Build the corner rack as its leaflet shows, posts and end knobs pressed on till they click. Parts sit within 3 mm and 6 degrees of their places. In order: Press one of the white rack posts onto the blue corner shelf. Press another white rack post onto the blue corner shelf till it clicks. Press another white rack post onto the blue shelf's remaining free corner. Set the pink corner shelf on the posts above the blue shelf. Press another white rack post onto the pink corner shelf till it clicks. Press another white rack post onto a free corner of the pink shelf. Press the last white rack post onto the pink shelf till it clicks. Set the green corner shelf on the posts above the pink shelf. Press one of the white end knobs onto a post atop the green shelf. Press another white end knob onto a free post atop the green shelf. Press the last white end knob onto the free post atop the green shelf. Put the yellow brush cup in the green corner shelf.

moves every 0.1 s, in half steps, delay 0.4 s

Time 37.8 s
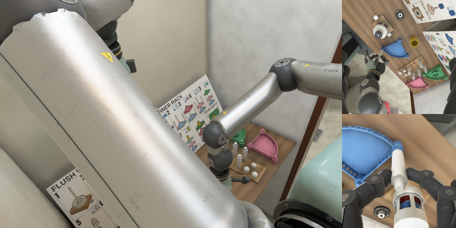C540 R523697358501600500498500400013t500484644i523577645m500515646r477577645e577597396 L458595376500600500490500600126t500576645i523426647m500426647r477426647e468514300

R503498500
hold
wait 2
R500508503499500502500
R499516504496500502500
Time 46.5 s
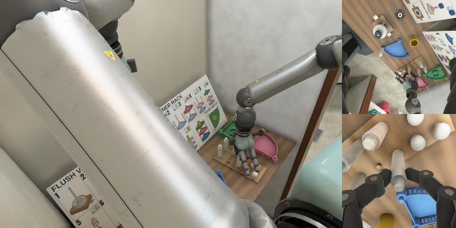C540 R553703410500600500532500405013t500483644i523591639m500514646r477591639e614587408 L458595377500600500490500600126t500576645i523426647m500426647r477426647e468514300

R414480454498508499500
R413484451498508499500
R413486451500508500500t500522490i500497501m500466481r500497501
R415490452502508501500
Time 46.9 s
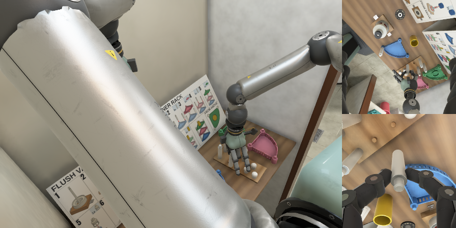C540 R539696403499600500528500404013t500483644i523586642m500514646r477586642e603585407 L458595377500600500490500600126t500576645i523426647m500426647r477426647e468514300

R416494453502506501500
R420502456500506500500i500496502r500496502
R430510462500506500500
R455516476
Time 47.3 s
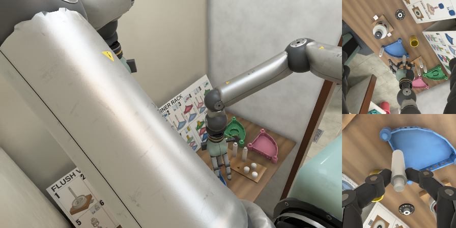C540 R520693393500600500522500402013t500483644i523582643m500514646r477582643e585587402 L458595377500600500490500600126t500576645i523426647m500426647r477426647e468514300

R482518487
R497510495e486502491
R501502498
hold
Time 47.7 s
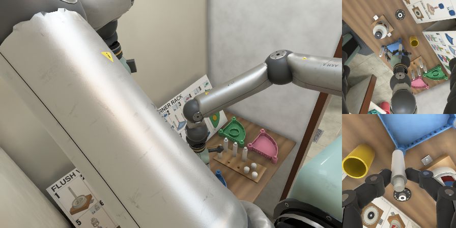C540 R505695385500600500519500402013t500483644i523579645m500514646r477579645e570590394 L457595376501600500490500600126t500576645i523426647m500426647r477426647e468514300

hold
R503508500497500500500
R503516503496500499500
R503518503
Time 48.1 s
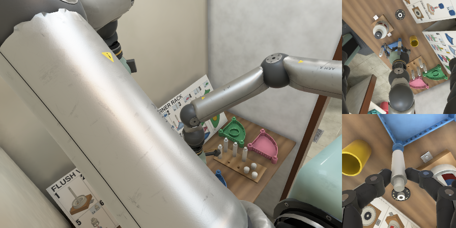C540 R504697384500600500519500402013t500483644i523579645m500514646r477578645e569591393 L458595376500600500490500600126t500576645i523426647m500426647r477426647e468514300

R503516500
R503516497
R503516497
R501516498
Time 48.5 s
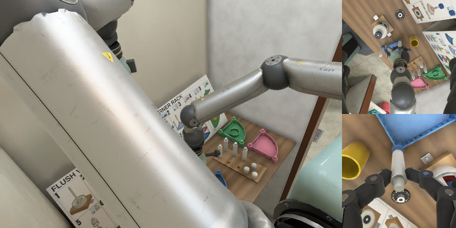C540 R504700385500600498519498402013t500483644i523578645m500514646r477578645e568592392 L458595376501600500490500600126t500576645i523426647m500426647r477426647e468514300

R501518498
R504522498
R506526500
R504526498t500523489i500499500m500465479r500499500
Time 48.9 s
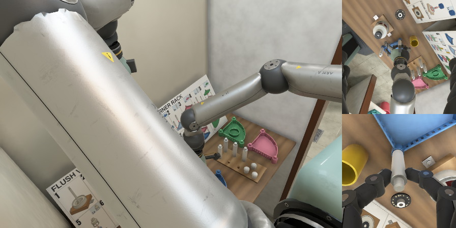C540 R504703385500600498519498402013t500483644i523578645m500514646r477578645e568594391 L458595376500600500490500600126t500576645i523426647m500426647r477426647e468514300

R504526498m500463478
R504516498t500525488m500461477
R505504497t500527485m500457472
R505494497t500529484m500456470
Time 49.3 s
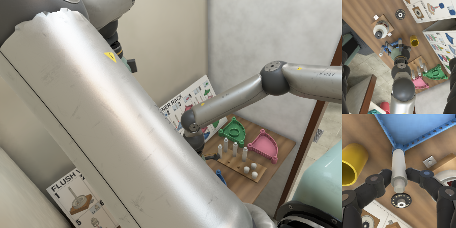C540 R504704385500600499519499402013t500484643i523578645m500514645r477578645e567595390 L458594376500600500490500600126t500576645i523426647m500426647r477426647e468514301

R504486498
R503484497
hold
hold
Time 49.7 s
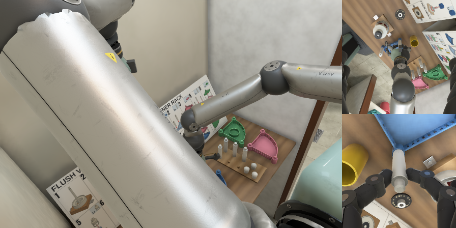C540 R504704385501600498519498402013t500485643i523577645m500515645r477577645e568595391 L458595377501600500490500600126t500576645i523426647m500426647r477426647e469514301

hold
hold
R503504500
R503510500t500522489m500465480
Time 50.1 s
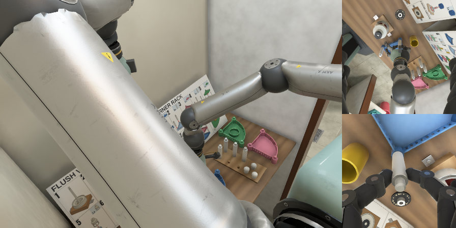C540 R504702384500600498519498402013t500485643i523577645m500515645r477577645e568594392 L458594376500600500490500600126t500576645i523426647m500426647r477426647e468514300

R501508498t500508497m500487495
Rt500499500m500500501
Rm500501500
hold
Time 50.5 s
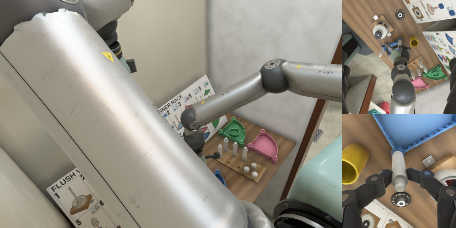C540 R504703385500600498519498402013t500485643i523577645m500515645r477577645e568595391 L458595377501600500490500600126t500576645i523426647m500426647r477426647e468514300

Rt500500499m500500499
Rt500498500m500502500
Rt500497500m500503500
Rt500497500
R504498498i500506497m500502500r500506497
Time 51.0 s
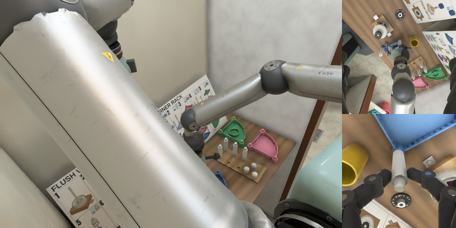C540 R504704385500600498519498402019t500482643i523577645m500518646r477577645e568595391 L458595376501600500490500600126t500576645i523426647m500426647r477426647e468514300

R504496498t500497501i500515492m500502500r500515492
R503482500t500495501i500517491m500505500r500517491
R503468503t500495501i500516490r500516490
R512454513t500496501i500511491m500503501r500511491
R527448528
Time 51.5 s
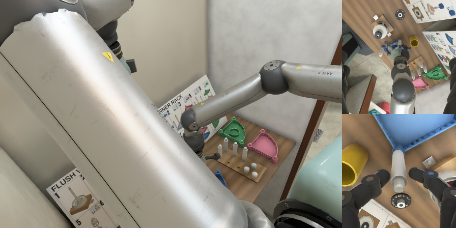C540 R504703384500600498519498402024t500479643i523583643m500520646r477583643e568595391 L458595376501600500490500600126t500576645i523426647m500426647r477426647e468514300

R544460553i500504496r500504496
R559480573500498500500i500502498r500502498
R565494584t500499500i500505495r500505495
R565504584503498500500e546488523
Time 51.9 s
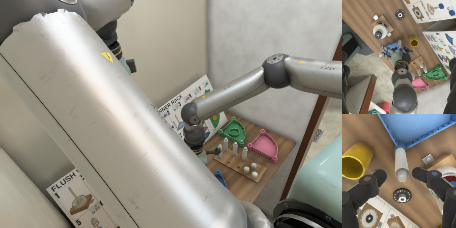C540 R506694388500600498519498402033t500474645i523598633m500525647r477598633e572589395 L458595376501600500490500600126t500576645i523426647m500426647r477426647e468514300

R567510582e544490519
R564512582
R561516577502500501500
R556518568
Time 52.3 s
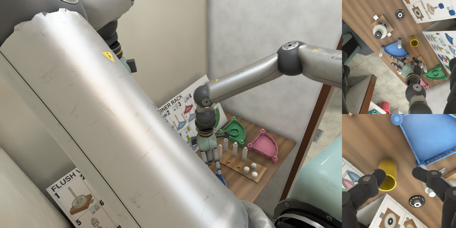C540 R520693405500600499520499402033t500474645i523597634m500525647r477597634e584586402 L458595377500600500490500600126t500576645i523426647m500426647r477426647e468514300

R538518548
R522514526
R511508509
hold
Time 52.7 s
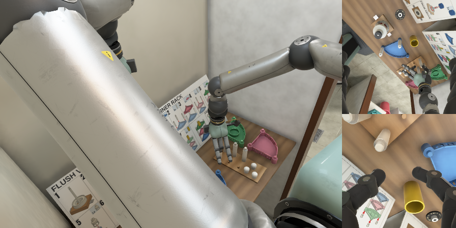C540 R533697423500600500520500402034t500473645i523598634m500525647r477598634e594586406 L458595377500600500490500600126t500576645i523426647m500426647r477426647e468514300

R500498497
R500498497
R500500497
R500512497
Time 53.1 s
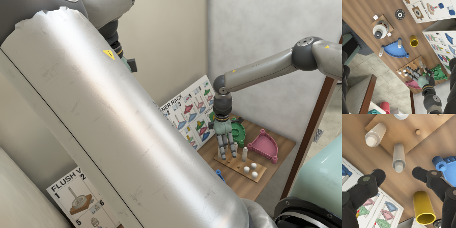C540 R536699427500600500520500402034t500473645i523598634m500525647r477598634e595587406 L458595377500600500490500600126t500576645i523426647m500426647r477426647e468514300

R501524498
R503532497
R500534497t500502500m500498500
R500528497m500496499
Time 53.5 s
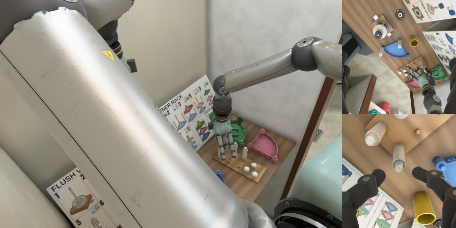C540 R535700427500600500520500402034t500473645i523598634m500525647r477598634e595588405 L458595377500600500490500600126t500576645i523426647m500426647r477426647e468514300

R501518498t500508498i500503497m500488496r500503497
R503508497t500501500i500505496m500499500r500505496
Ri500504496r500504496
R501498498t500498501
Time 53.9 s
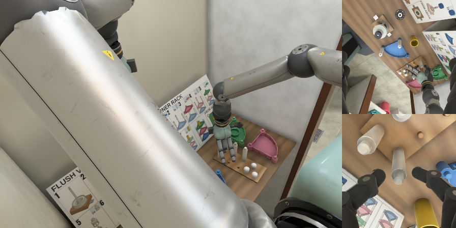C540 R535707427500600500520500402031t500474645i523598634m500523647r477598634e592592404 L458595377500600500490500600126t500576645i523426647m500426647r477426647e468514300

Rt500500501i500504497m500500501r500504497
Rt500504500m500495500
Rt500505500
Rt500505500m500495500
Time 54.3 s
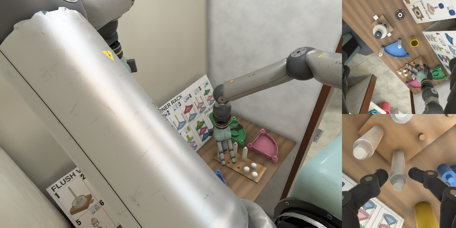C540 R536709427500600500520500402027t500476645i523598633m500521646r477598633e592593403 L458595377500600500490500600126t500576645i523426647m500426647r477426647e468514300

Rt500505500m500496500
Rt500505500
Rt500511496i500498502m500483493r500498502
Rt500520490i500494505m500468482r500494505
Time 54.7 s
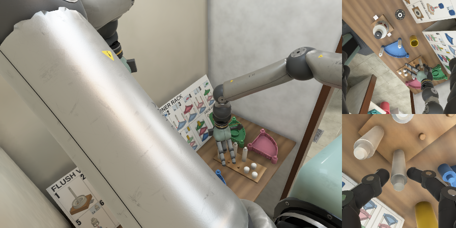C540 R536709427500600500520500402019t500480645i523602630m500517647r477602630e592593403 L458595377500600500490500600126t500576645i523426647m500426647r477426647e468514300

R500496497t500523488m500463478
R500484497t500520490i500494505m500468482r500494505
R501470496t500518491i500494505m500470483r500494505
R500454487i500494505m500470484r500494505
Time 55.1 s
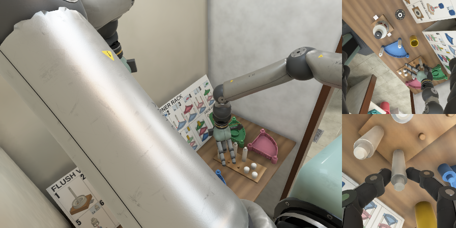C540 R536709427500600500520500402014t500483645i523601631m500515646r477601631e592593403 L458595377500600500490500600126t500576645i523426647m500426647r477426647e468514300

R496446471500498500500i500493505r500493505
R489452444m500469483
R484466419500498500500t500519491m500468482e495482503
R482482412i500498501r500498501
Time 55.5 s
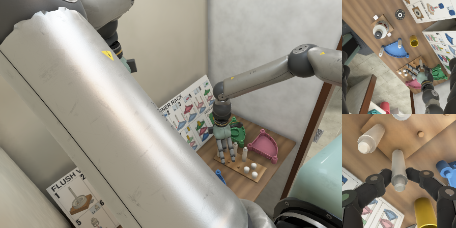C540 R535703426500600500520500402013t500484644i523593637m500515646r477593637e594590405 L458595377500600500490500600126t500576645i523426647m500426647r477426647e468514300

R483492418498498499500
R486504442i500498501m500467481r500498501
R494510469i500497502r500497502
R499508486
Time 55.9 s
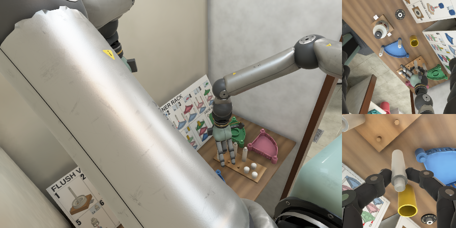C540 R532695411500600500521500402013t500484644i523588640m500514646r477588640e596585406 L458594377500600500490500600126t500576645i523426647m500426647r477426647e468514300

hold
hold
hold
R500508500497500500500
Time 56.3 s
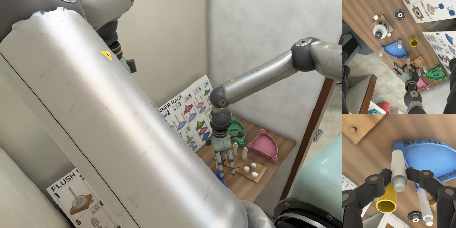C540 R530697402500600500522500402013t500484644i523586642m500514646r477586642e593587405 L458595377501600500490500600126t500576645i523426647m500426647r477426647e468514300

R497518500493500499500
R498520499
R500516500
R501516498
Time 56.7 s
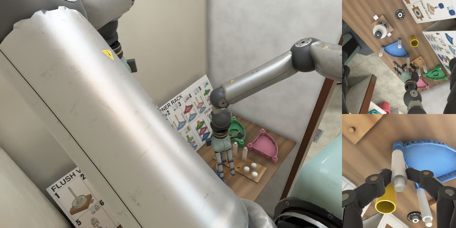C540 R530698403500600499522499402013t500484644i523585643m500514646r477585643e593588405 L458595376500600500490500600126t500576645i523426647m500426647r477426647e468514300

R503516497
R503518497i500501499r500501499
R501518498
R503522497t500520490i500500499m500466480r500500499
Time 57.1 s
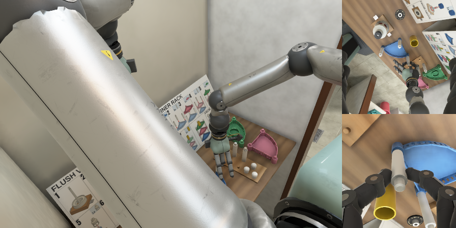C540 R529702403501600496522496403013t500484644i523585643m500514646r477585643e592590404 L458595377500600500490500600126t500576645i523426647m500426647r477426647e468514300

R504526498t500523489i500498501m500464479r500498501
R504526498t500525487i500496502m500462476r500496502
R505526497t500527485i500495502m500458472r500495502
R505516497t500528485m500457471
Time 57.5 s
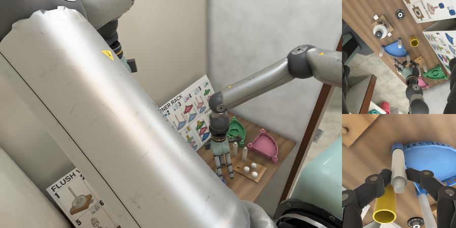C540 R529704403500600497522497403013t500484643i523585642m500514645r477585642e591592403 L458594376500600500490500600126t500576645i523426647m500426647r477426647e468514300

R505504497i500497501r500497501
R504494495i500498501r500498501
R503484497
R503484497
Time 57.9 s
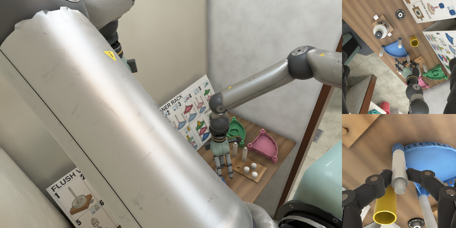C540 R529704403500600497522497403012t500485642i523580644m500515645r477580644e591592403 L458595376500600500491500600126t500576645i523426647m500426647r477426647e468514301

hold
hold
hold
hold
